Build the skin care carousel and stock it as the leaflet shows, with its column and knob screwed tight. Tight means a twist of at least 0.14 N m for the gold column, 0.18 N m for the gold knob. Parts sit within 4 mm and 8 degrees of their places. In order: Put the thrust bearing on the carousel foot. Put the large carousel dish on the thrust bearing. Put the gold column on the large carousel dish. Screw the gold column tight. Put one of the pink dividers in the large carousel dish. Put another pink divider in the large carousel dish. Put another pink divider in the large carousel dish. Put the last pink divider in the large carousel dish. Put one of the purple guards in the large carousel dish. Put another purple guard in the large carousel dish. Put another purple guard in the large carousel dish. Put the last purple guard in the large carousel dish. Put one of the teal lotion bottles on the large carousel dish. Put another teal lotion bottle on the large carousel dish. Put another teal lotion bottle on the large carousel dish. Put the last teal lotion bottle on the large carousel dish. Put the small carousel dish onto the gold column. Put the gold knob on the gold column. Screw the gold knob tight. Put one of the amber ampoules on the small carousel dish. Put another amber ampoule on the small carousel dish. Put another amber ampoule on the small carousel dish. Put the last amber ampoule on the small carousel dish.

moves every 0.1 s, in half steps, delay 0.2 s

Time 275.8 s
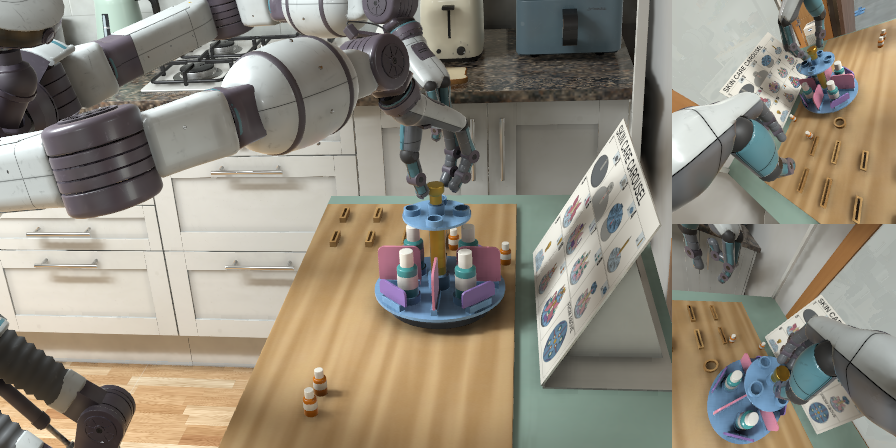C525 R530644597500600499588500548033t521531653i534584654m509585654e426591503 L532648673501600501442500581019t522470653i523414655m509446593e431604765

R499502498503502501500t501504500i500497500m500497500
R498502501503504501500t501505500i500496500m500496500
R499500503500504500500t500505500m500496500
R499500503500504500500t500499500i500496500m500496500
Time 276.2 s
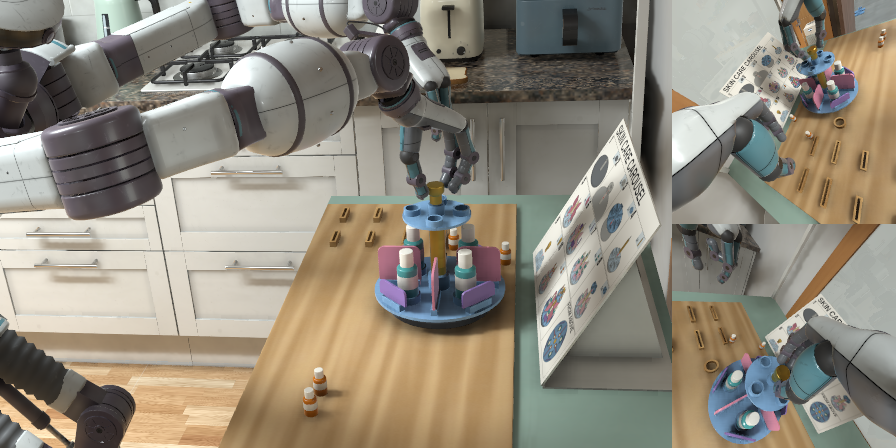C525 R530644597500600501588500547030t521533653i534583654m509583654e426591503 L532648673501600501442500581019t522470653i523414655m509446593e431604765

R501500502500506500500t500501500i500501500m500501500
R500502500500510500500t501510498i499497500m500497499e497484503
R500500500500532500500t503523493i498492497m499492496e499474511
R499500503500558500500t504535487i498484495m499485494e504472520
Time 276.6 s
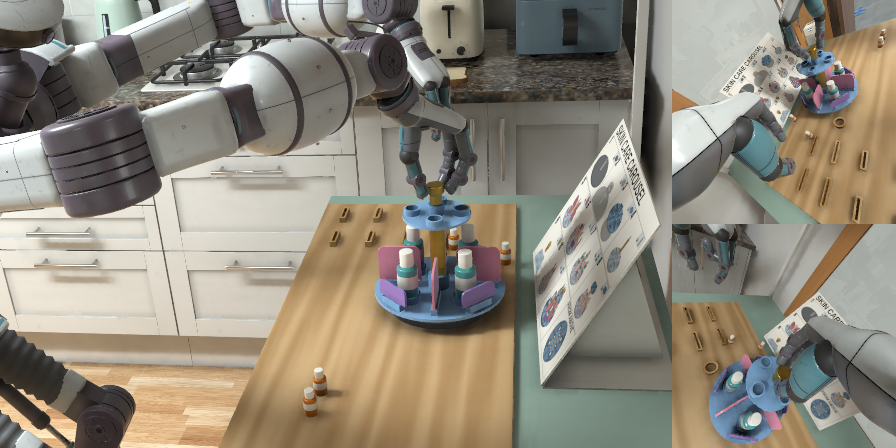C525 R529645598500600501590500544026t521534653i534580654m509580654e426590503 L532648673501600501442500581019t522470653i523414655m509446593e431604765

R501500504500574500500t505535486i498483494m499486494
R501498504498586501500t505535486i498482494m499486494
R503498503496594501500
R503498503496602499500t506533487i497484495m500487495
